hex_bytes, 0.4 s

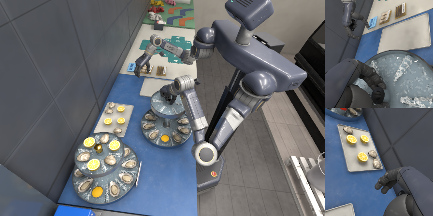R -88 724 994, 0 100 0, -78 0 -63, 59, tips 15 10 124, 24 83 125, 6 83 125, -10 40 66, -21 39 60. L 83 669 685, 0 100 -1, 45 -1 -89, 20, tips 15 -28 124, 24 -62 125, 7 -64 125, -10 -43 56, -22 -42 51. Base. Camera 910, 5 73 68, 100 -6 0

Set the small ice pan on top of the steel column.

80080080080080080063F80080080080080080080080080080080080080080080080680492D80080B7EBF1C800800800800800800800800800800800800800800800800800800
